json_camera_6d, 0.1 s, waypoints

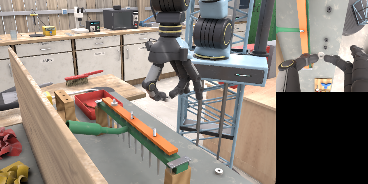R 87 16 714, 2 93 36, 85 -20 48, 14, tips 0 -22 158, 30 97 176, 0 15 160, -30 94 176. Camera 495, -1 -93 -36
{"arm": {"position": [0.087, 0.016, 0.714], "rotation": [-0.524, -0.296, 0.799, 0.852, -0.201, 0.484], "gripper": 0.014, "thumb": [0.000, -0.022, 0.158], "index": [0.030, 0.097, 0.176], "middle": [0.000, 0.015, 0.160], "ring": [-0.030, 0.094, 0.176]}}

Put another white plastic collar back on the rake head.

{"arm": {"position": [0.013, 0.020, 0.727], "rotation": [-0.522, -0.300, 0.799, 0.853, -0.196, 0.483], "gripper": 0.000, "thumb": [0.000, -0.018, 0.155], "index": [0.030, 0.098, 0.176], "middle": [0.000, 0.007, 0.156], "ring": [-0.030, 0.094, 0.176]}}
